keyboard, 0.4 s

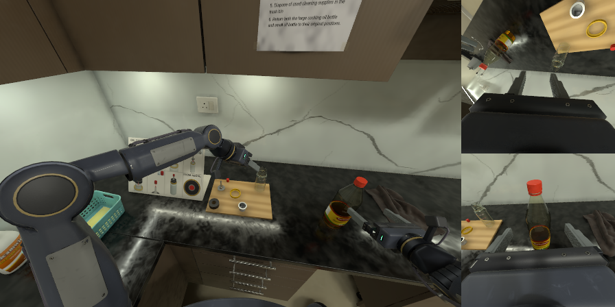R 464 463 295, 3 34 94, 100 0 -4, 110. L 75 389 443, 65 72 24, -65 37 66, 50. Base. Camera 679, 0 59 81, 100 0 0

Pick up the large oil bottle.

L> d72 r7 w24 i22 e25 j10
